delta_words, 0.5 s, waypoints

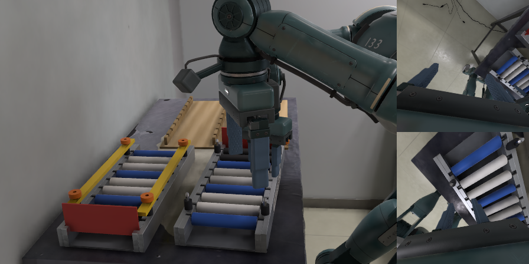R 120 454 971, 0 100 0, -85 0 53, 40. L 52 280 628, 1 100 0, -20 0 98, 110. Base. Camera 590, -2 35 94, 100 6 0

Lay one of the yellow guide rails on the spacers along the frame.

R right 26 up 11 away 194 ccw 8 L right 0 B500500500
